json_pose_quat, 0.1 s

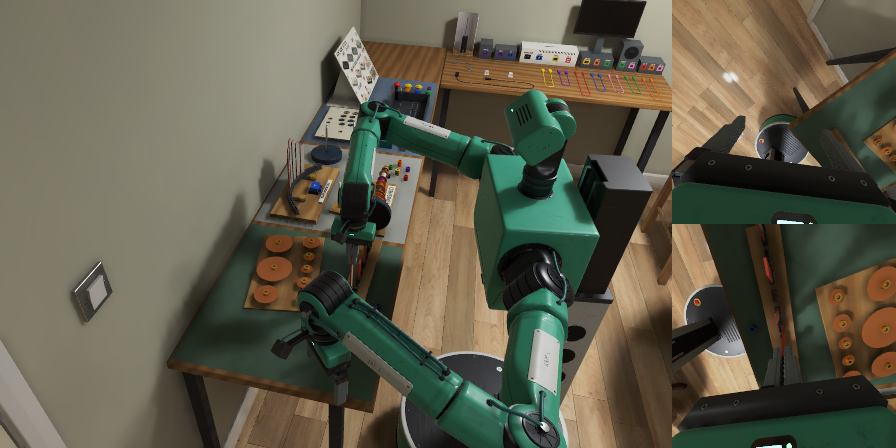R 480 -3 167, 1 0 -100, 99 -14 1, 3. L 498 457 284, 0 0 -100, 55 -84 0, 110. Base. Camera 424 1045 1116, 8 -78 -62, -99 -10 1
{"right": {"position": [0.480, -0.003, 0.167], "rotation": [0.004, 0.757, 0.654, 0.002], "gripper": 0.003}, "left": {"position": [0.498, 0.457, 0.284], "rotation": [0.001, 0.958, 0.287, -0.001], "gripper": 0.110}, "base": [0.000, 0.000, 0.000]}

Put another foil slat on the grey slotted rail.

{"right": {"position": [0.509, -0.030, 0.181], "rotation": [0.004, 0.745, 0.667, 0.002], "gripper": 0.000}, "left": {"position": [0.499, 0.457, 0.284], "rotation": [0.000, 0.958, 0.287, -0.001]}}
